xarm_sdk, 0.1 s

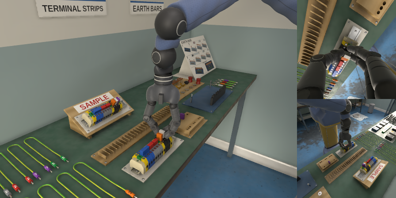R 570 -183 74, -3 2 -100, -87 -49 2, 10, tips 0 -17 177, 15 10 176, -15 20 179. Camera 203 308 473, 60 -68 -41, -75 -66 1
arm.set_servo_cartesian([570.0, -183.2, 74.4, 179.0, 1.9, -60.5])
arm.set_gripper_position(54)
arm.move_thumb(0.0, -17.3, 176.7)
arm.move_index(15.2, 10.3, 175.9)
arm.move_middle(-15.2, 19.6, 179.0)

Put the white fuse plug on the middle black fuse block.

arm.set_servo_cartesian([571.4, -183.8, 79.6, 179.0, 1.8, -60.5])
arm.set_gripper_position(85)
arm.move_thumb(0.0, -20.7, 176.6)
arm.move_index(15.2, 14.8, 175.9)
arm.move_middle(-15.2, 21.9, 177.8)
